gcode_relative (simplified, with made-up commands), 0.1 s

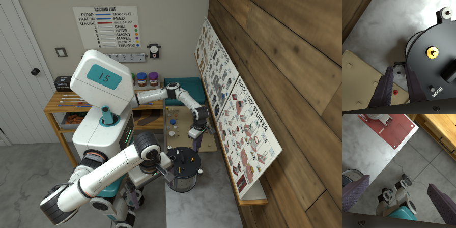R 359 -338 1294, 0 0 -100, -72 -70 0, 128. L 506 99 1056, -1 0 -100, -52 -85 0, 25. Base. Camera 481 -702 1997, -11 75 -66, 99 15 -1

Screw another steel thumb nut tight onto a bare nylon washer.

T2 G91 G1 X0.0 Y0.0 Z0.0 A0.0 B0.0 C-1.2 S40.1
